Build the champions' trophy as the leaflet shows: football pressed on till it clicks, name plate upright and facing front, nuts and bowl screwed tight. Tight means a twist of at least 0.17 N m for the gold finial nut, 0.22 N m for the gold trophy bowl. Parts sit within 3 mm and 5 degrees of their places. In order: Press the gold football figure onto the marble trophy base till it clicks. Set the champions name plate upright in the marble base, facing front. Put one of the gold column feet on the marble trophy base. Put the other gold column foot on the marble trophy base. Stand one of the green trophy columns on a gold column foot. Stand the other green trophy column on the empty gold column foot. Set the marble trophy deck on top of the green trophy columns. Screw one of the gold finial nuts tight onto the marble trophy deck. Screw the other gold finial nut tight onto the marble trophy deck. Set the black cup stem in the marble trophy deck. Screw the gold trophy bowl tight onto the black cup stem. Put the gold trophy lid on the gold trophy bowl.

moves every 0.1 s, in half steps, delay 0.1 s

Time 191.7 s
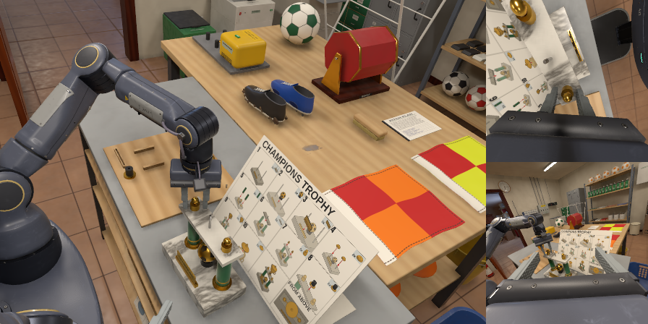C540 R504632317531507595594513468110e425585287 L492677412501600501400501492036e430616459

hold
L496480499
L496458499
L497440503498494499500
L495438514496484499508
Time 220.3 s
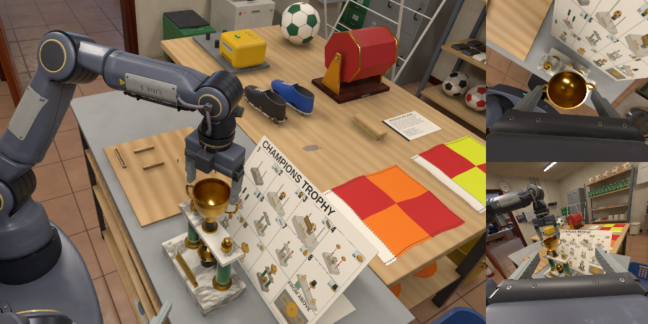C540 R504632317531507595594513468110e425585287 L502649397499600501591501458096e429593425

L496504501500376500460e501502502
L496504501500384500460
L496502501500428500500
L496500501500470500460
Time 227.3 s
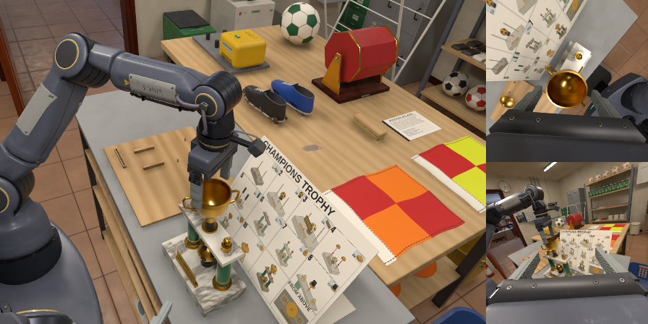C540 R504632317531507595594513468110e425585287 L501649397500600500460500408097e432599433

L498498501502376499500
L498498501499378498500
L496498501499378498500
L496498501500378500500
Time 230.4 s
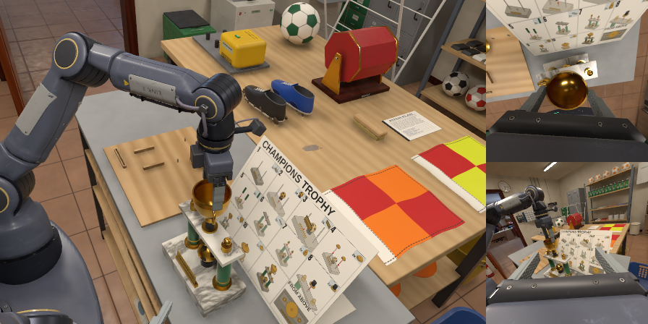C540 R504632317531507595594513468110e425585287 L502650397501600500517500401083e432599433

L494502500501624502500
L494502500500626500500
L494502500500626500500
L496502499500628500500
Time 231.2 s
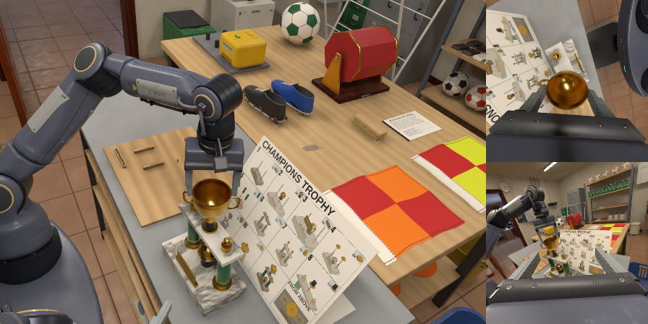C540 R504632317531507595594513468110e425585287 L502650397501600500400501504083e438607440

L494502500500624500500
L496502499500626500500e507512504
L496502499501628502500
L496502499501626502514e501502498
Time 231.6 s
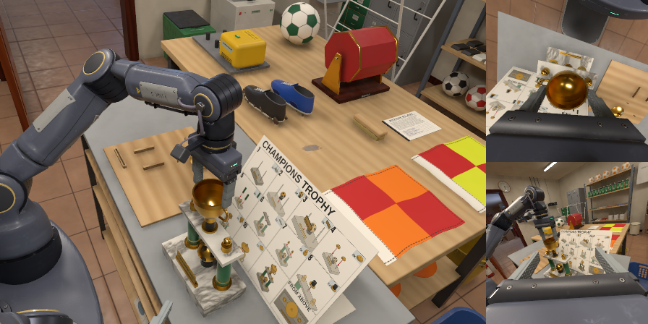C540 R504632317531507595594513468110e425585287 L502650397501600499440501580082e440611442

L496502499501628502500
L496502499500616500500
L496500499500576500500
L497498503500530500500
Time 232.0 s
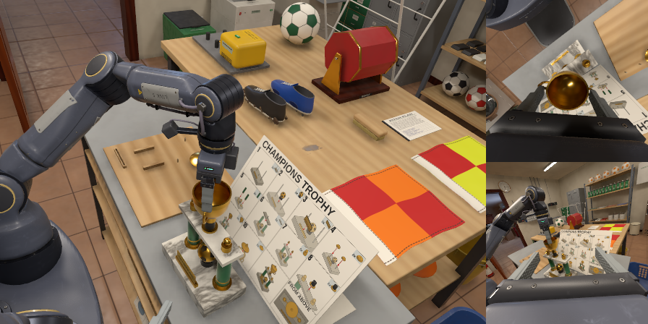C540 R504632317531507595594513468110e425585287 L501650397500600499524501597096e442613443

hold
hold
hold
hold
L496498501500450500500
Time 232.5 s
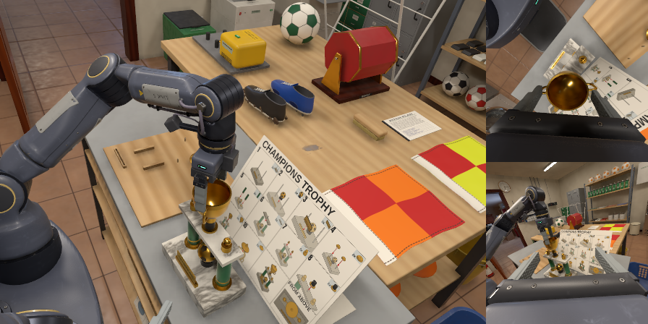C540 R504632317531507595594513468110e425585287 L501650397499600499536501593096e442614443

L498496499500402500500
L498492499500380500500
L498492499500376500500
L498494501500376500500
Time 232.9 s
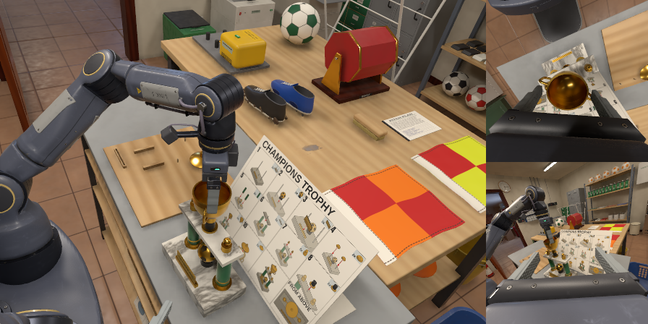C540 R504632317531507595594513468110e425585287 L501650397499600499482501598096e440611442

L498498501500374500500
L498498501500376500500
L498498501500376500500
L498498501499378498500
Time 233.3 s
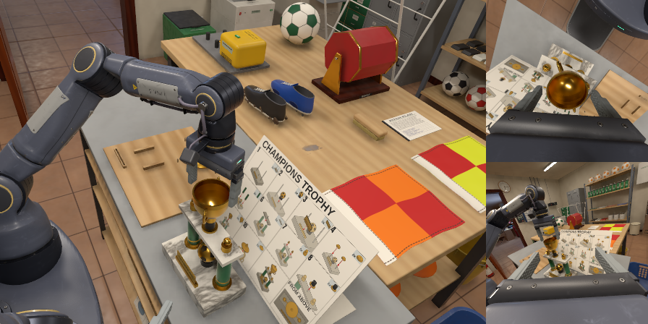C540 R504632317531507595594513468110e425585287 L502649397500600499412500547096e437606439

L496498501499378498500
L496498501500378500500
L496498501500376500500
L498498501500376500500
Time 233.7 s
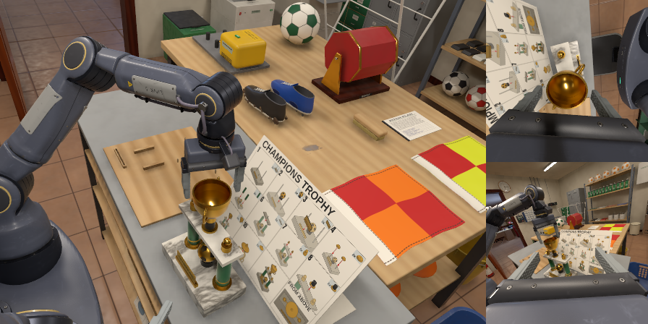C540 R504632317531507595594513468110e425585287 L502649397501600500407500462096e434602436

L496498501500376500500
L496498501500378500500
L496498501502378499500e485478475
L496498501502376499500
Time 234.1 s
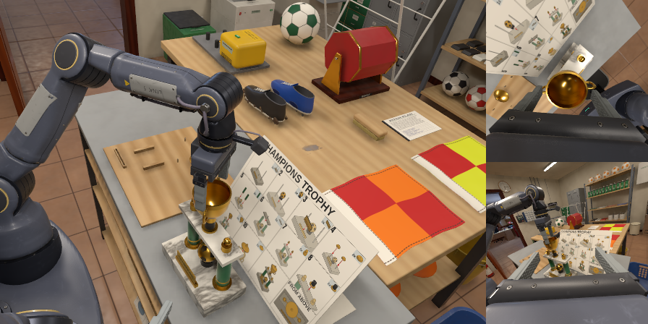C540 R504632317531507595594513468110e425585287 L502649397500600500471500404096e432598432

L496498501500378500500
L497498503499378498500
L498498501499378498500
L496500499500378500500
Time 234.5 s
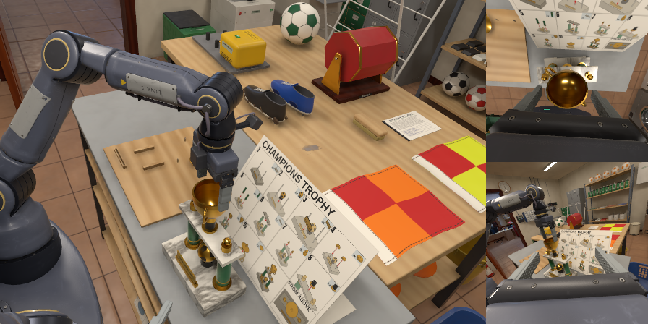C540 R504632317531507595594513468110e426585287 L502649397500600501557501418096e429594427

L496500501500378500500e499498490
L496500501500376500500e502502501
L496502501500376500460e503504503
L498502501500376500460e503502503
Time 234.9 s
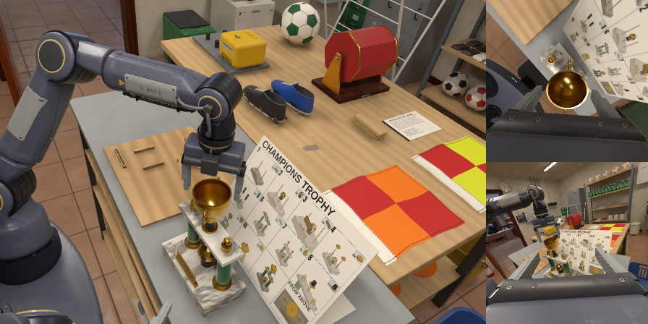C540 R504632317531507595594513468110e425585287 L501649397500600500600500492096e429593425

L498504501500386500460
L498502501500426500500
L496500499500472500460
L496500499500496500490
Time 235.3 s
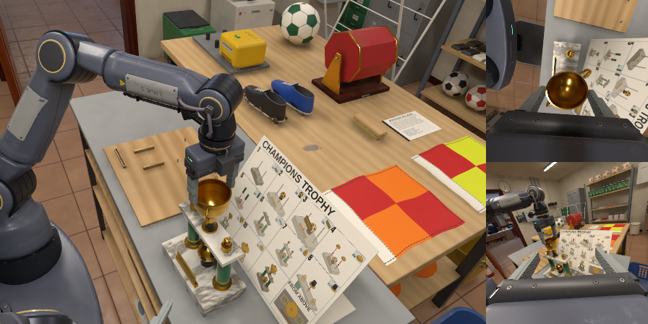C540 R504632317531507595594513468110e425585287 L502650397499600500578500562083e429593424

L496500501500500500490
L496500501500500500490
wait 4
L496500501500550500500
L496500501500600500500
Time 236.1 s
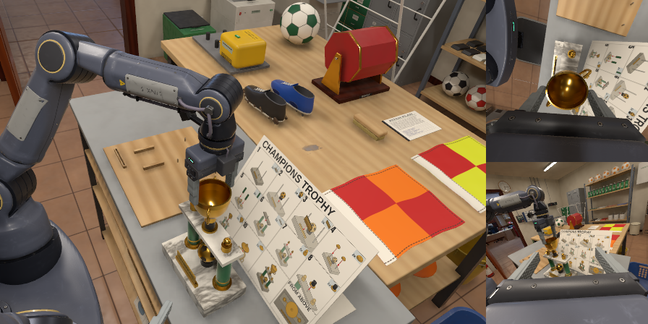C540 R504632317531507595594513468110e425585287 L502650397499600500578500562083e428593424

L496500501500622500500
L496500501500622500500
L496500501500624500500
L496500501500622500500
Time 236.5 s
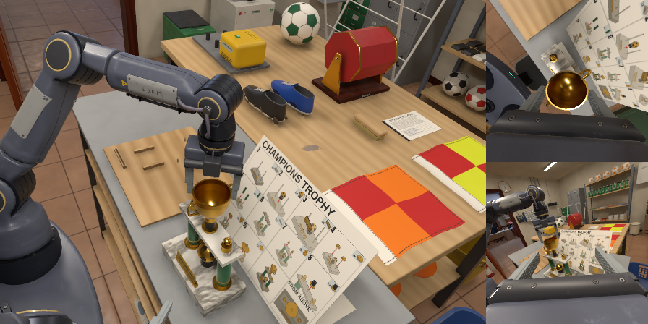C540 R504632317531507595594513468110e425585287 L502650397500600501598500481083e430595428

L496502501500624500500
L496502501500622500500
L496502501501624502500
L496502501501624502500
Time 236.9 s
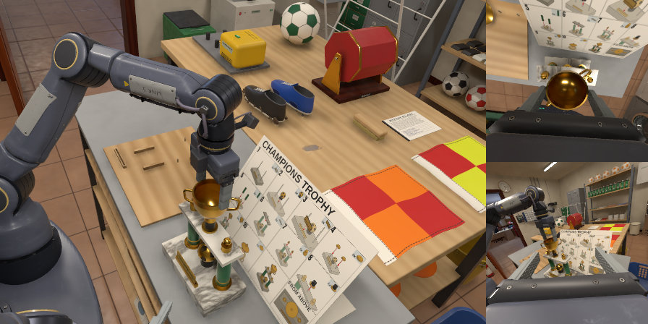C540 R504632317531507595594513468110e425585287 L502650397501600501546501411083e432598432

L498502501501622502500
L498502501500624500500
L498502499500622500500
L498502499500620500500
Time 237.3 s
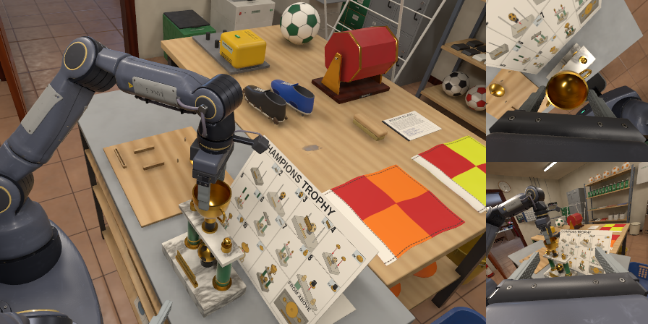C540 R504632317531507595594513468110e425585287 L502650397501600500461501408083e435602436

L498502499500624500500
L498502499500624500500
L498502499500624500500
L496502499498620501500
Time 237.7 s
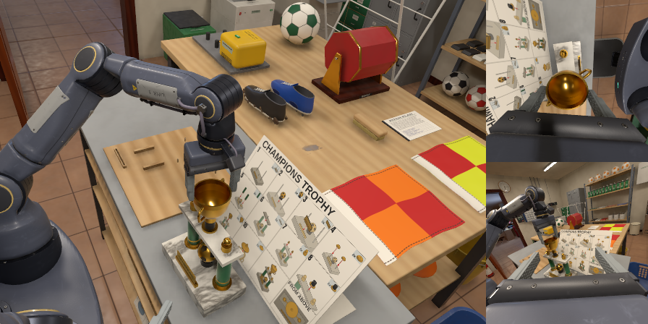C540 R504632317531507595594513468110e425585287 L502650397500600500404501472083e438607440

L496502499498624501500
L496502499500622500500
L496502499500624500500e509512504
L496502499500626500500e501500498
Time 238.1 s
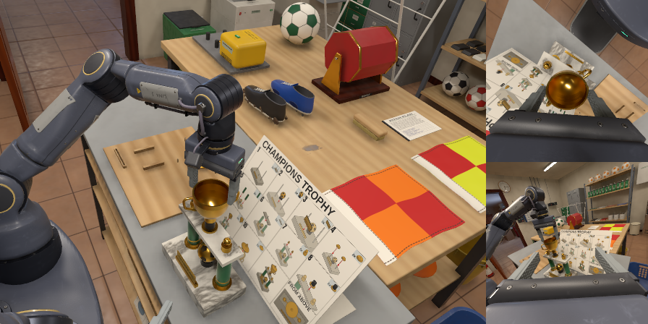C540 R504632317531507595594513468110e425585287 L502650397500600500418501557083e440611442

L496502499500624500500e501500498
L496502499500622500514
L496502499501626502500
L496502499501616502500
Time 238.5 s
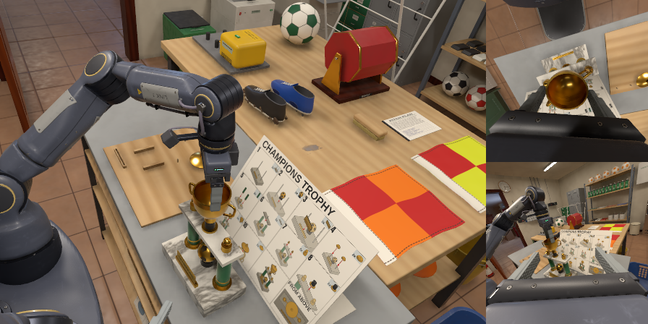C540 R504632317531507595594513468110e425585287 L502650397500600499493501600083e441612443

L496502499500572500500
L496502499500528500500
hold
hold
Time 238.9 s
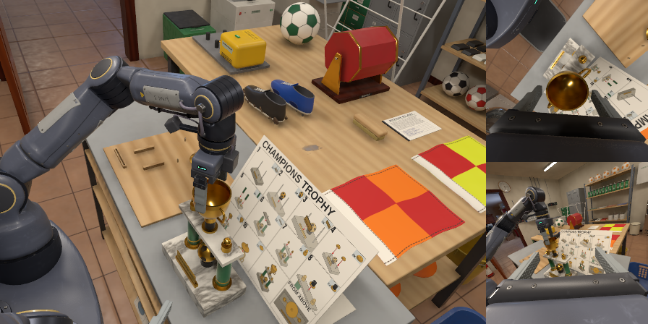C540 R504632317531507595594513468110e425585287 L501651397500600500537500593097e443616444

hold
hold
L498496501500450500500
L498492501500400500500
L496490501500378500500
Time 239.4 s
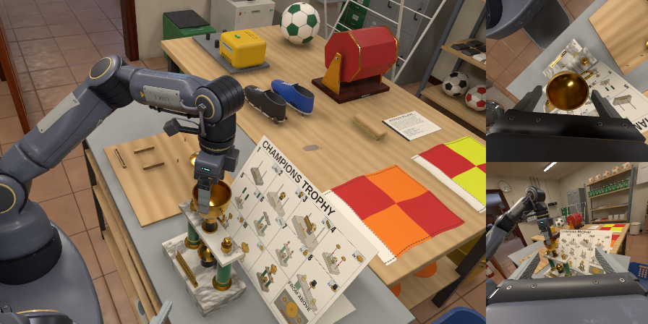C540 R504632317531507595594513468110e425585287 L502650397499600500515500599097e443615443

L496492501500376500500
L498494501500376500500
L498496501499376498500
L498498501499378498500
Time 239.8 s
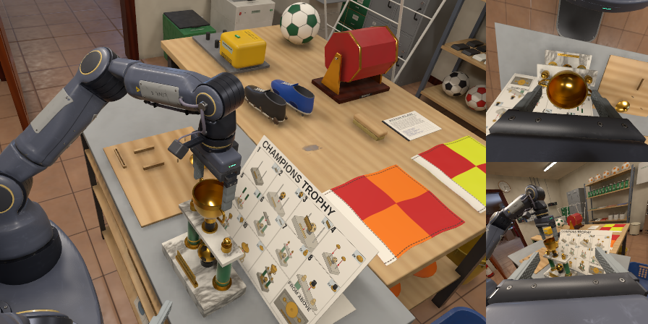C540 R504632317531507595594513468110e425585287 L502649397500600500432500574097e440610441

L496498501500378500500
L496498501500378500500
L497498503500376500500
L496498501499378498500
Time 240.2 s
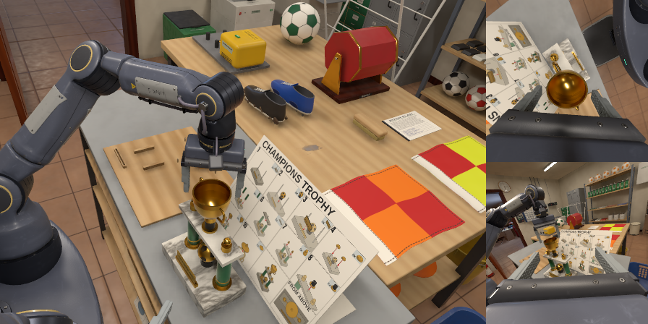C540 R504632317531507595594513468110e425585287 L502649397500600500400500493097e436605438

L498498501499378498500
L498498501500376500500
L496500501500376500500
L496498501500378500500
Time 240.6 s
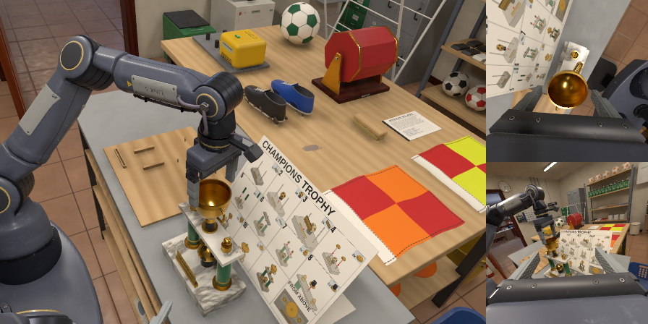C540 R504632317531507595594513468110e425585287 L502649397500600500442500419097e434601435

L496498501500376500500
L496498501500376500500
L496498499502376499500
L496498499502376499500
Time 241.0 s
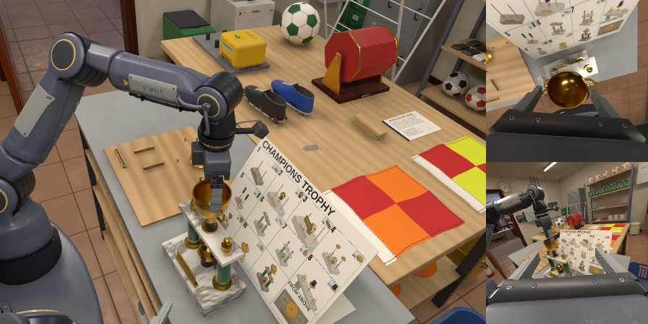C540 R504632317531507595594513468110e425585287 L502649397500600500526500404097e431597431

L496498501500376500500
L496498501499378498500
L498500501500376500500
L498502499500376500500e496492486
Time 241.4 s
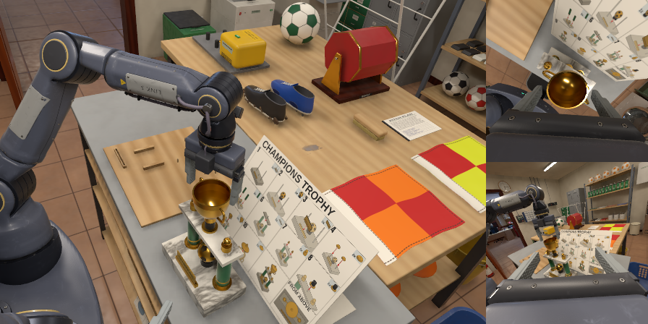C540 R504632317531507595594513468110e425585287 L501649397500600500591500460097e429594427

L498502501500376500460e498496494
L496502501500376500460
L496502501500386500460
L496502501500428500500
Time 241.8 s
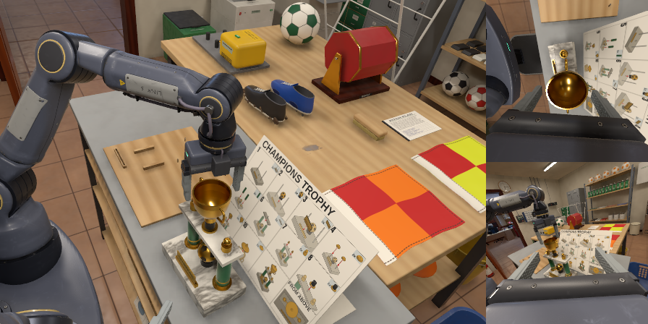C540 R504632317531507595594513468110e425585287 L502650397499600500589501546097e428593424

L496500501500472500500
hold
L496498501500500500460
L496498501500500500490
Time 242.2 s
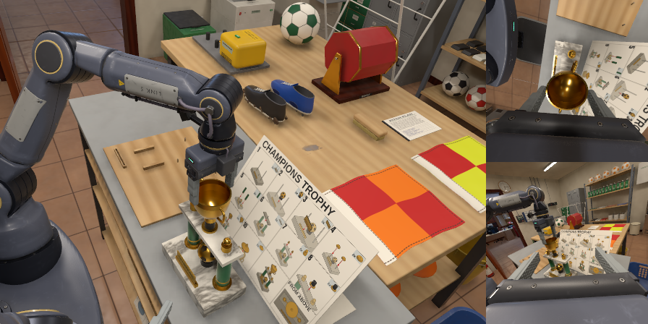C540 R504632317531507595594513468110e425585287 L502650397499600500577501564082e428592423

L496498501500500500490
L496498501500500500490
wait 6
L494498502500544500500
L494498502500588500500
L494498502500610500500
L494498502500610500500
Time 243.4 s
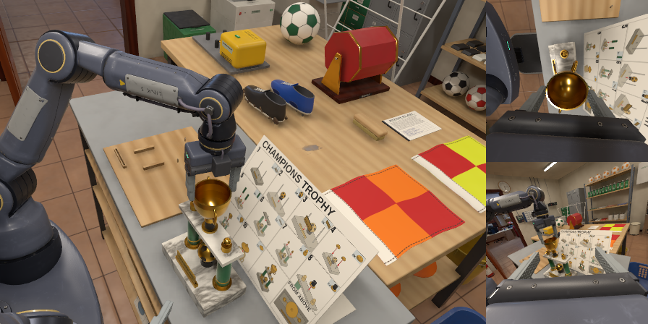C540 R504632317531507595594513468110e425585287 L502650397499600500595501530082e428593424

L494498502500610500500
L494498502500608500500
L494500502500610500500
L494500502500612500500
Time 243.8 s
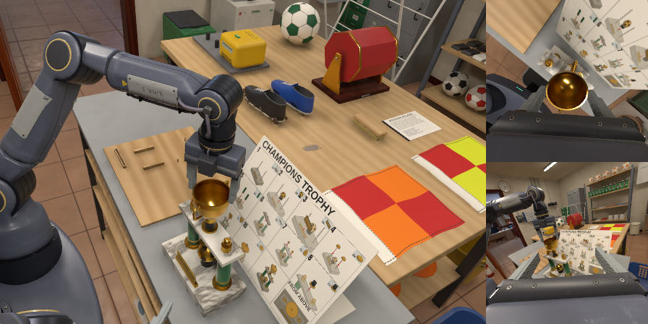C540 R504632317531507595594513468110e425585287 L502650397500600501589501453082e430595428

L494500502500610500500
L494500502500608500500
L494500502500610500500
L494500502500606500500
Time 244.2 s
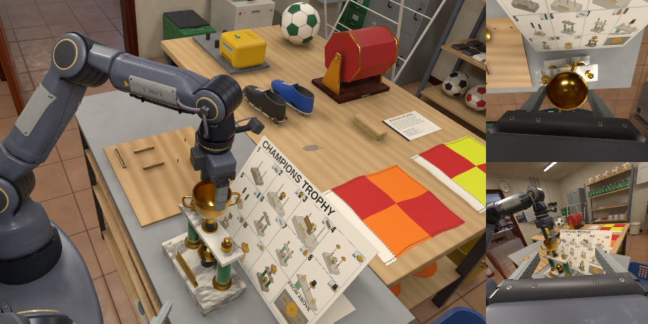C540 R504632317531507595594513468110e425585287 L502650397501600501530501404082e432598432

L494500502500592500500
L494500502501578502500
L494500502501570502500
L494500502501570502500
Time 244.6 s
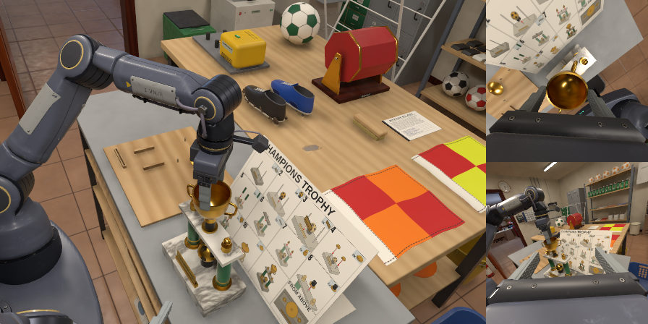C540 R504632317531507595594513468110e425585287 L502650397501600501467501405082e433601435

L494498502501570502500
L496498501500490500500
hold
hold
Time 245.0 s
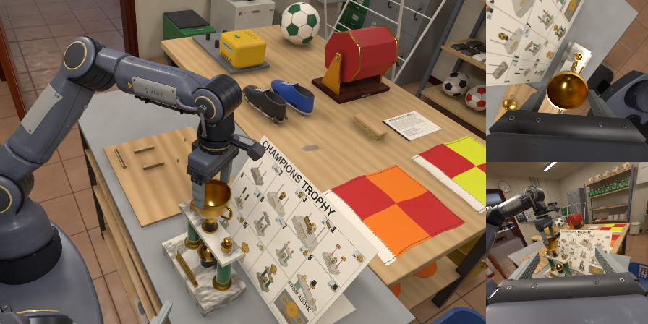C540 R504632317531507595594513468110e425585287 L502650397501600500453501412082e434602437

hold
hold
L496498501500508500500
L496498501500516500500
hold
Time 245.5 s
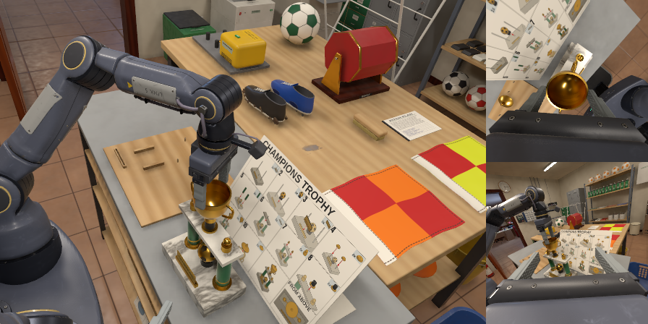C540 R504632317531507595594513468110e425585287 L502650397501600500451501413082e434602436

L496498501500506500500
hold
hold
L496498501500516500500
L496498501500528500500
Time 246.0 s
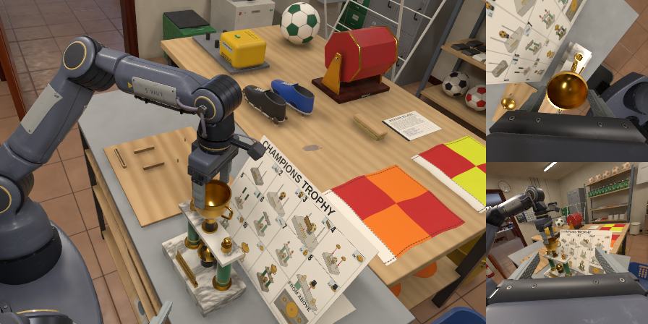C540 R504632317531507595594513468110e425585287 L502650397501600500448501414082e434602436

L496498501500524500500
hold
hold
L496498501500502500518
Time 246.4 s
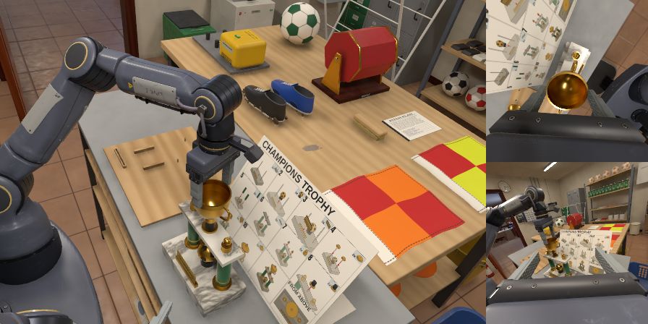C540 R504632317531507595594513468110e425585287 L502650397501600500438501422082e435603437

hold
hold
hold
hold
hold
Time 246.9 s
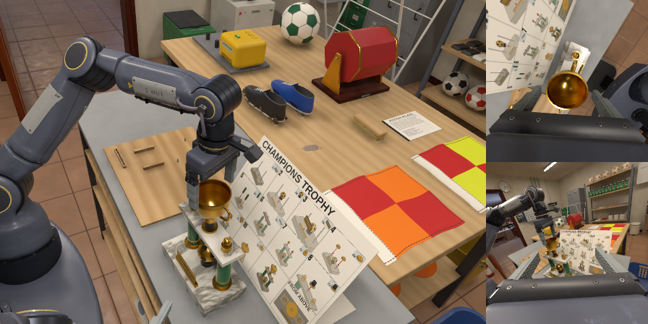C540 R504632317531507595594513468110e425585287 L502650397501600500437501422100e435603437

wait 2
L496478501
L496458501
L497440503499500498500
L495438512499496498460
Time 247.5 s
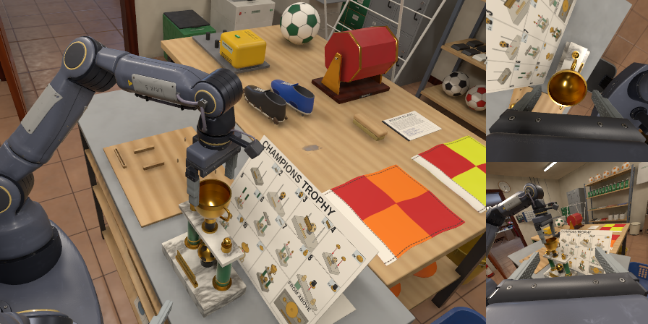C540 R504632317531507595594513468110e425585287 L502646397501600500437501422100e434602436

L491448537497486495460
L486468564494476491460
L485496583491468488500
L486520587492464486500
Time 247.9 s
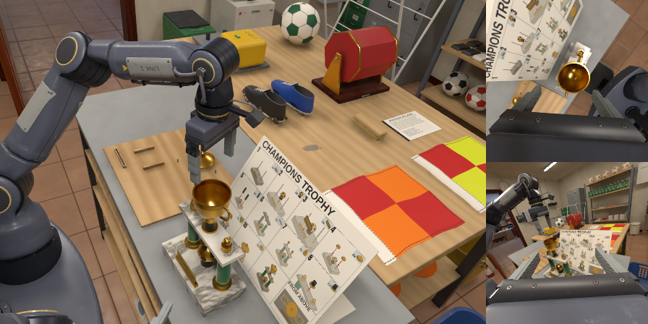C540 R504632317531507595594513468110e425585287 L501636404505600498445501416099e430599438

L486540587492462484460
L486550580494464485467
L487556582496464485500
L489558582495464483500
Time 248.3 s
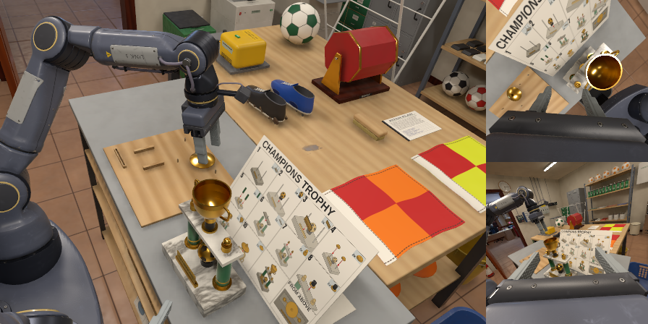C540 R504632317531507595594513468110e426585287 L498643422516599495469500405060e415597448

L487560582497462482500
L487558582497462482500
L487558584500462484500
L487556584502464483500
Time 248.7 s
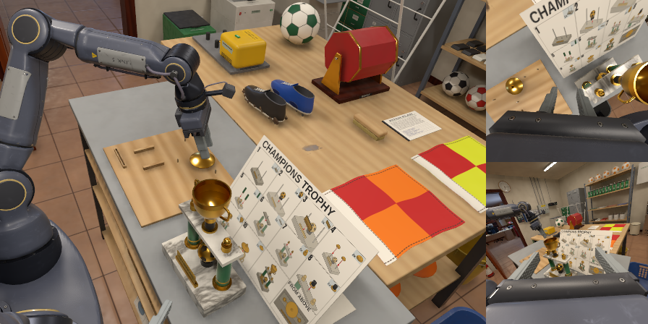C540 R504632317531507595594513468110e426585287 L496656439529596499496500400037e402596452

L489556582502464483500
L487558584504462482500
L487558584504462482500
L485558585506464484500
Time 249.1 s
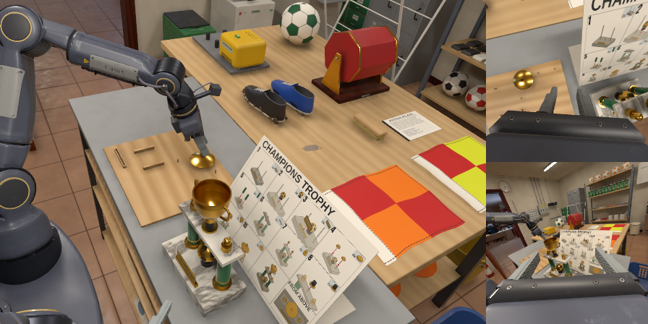C540 R504632317531507595594513468110e425585287 L494668457540591509523500403037e395595453

L484558587506462484500
L485556585506462484500
L486558587508462483500
L485556583510464485500
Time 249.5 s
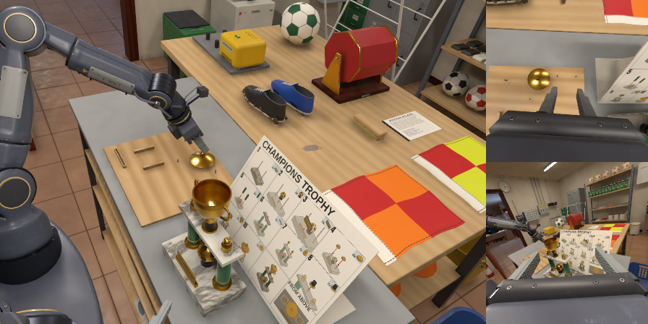C540 R504632317531507595594513468110e425585287 L492681475545586524548499412037e395596454

L485554583511464487500
L484552581511466489500
L488540565510472491500
L491528546509480494500
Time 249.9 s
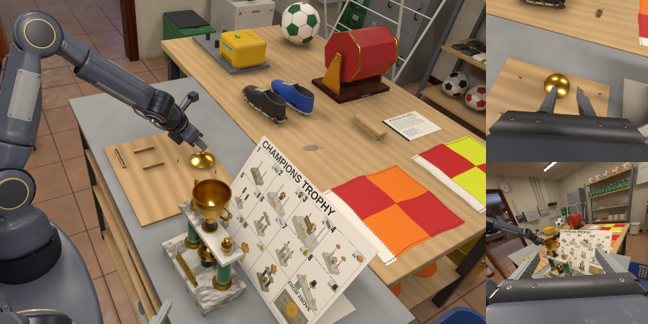C540 R504632317531507595594513468110e425585287 L489693492545579541569499427037e402598455

L494514524505488497500
hold
hold
hold
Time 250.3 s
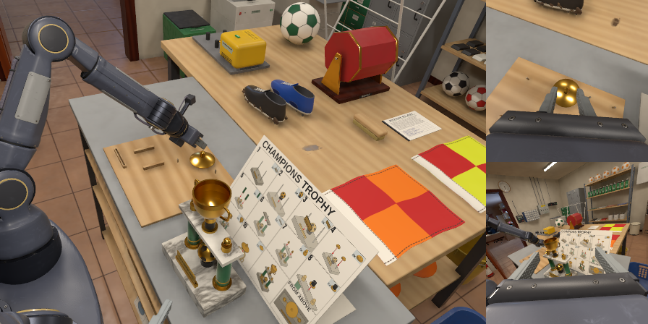C540 R504632317531507595594513468110e425585287 L488697499543576548575499434037e406600456

hold
hold
L499498498
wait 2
L500498500
hold
L500502500
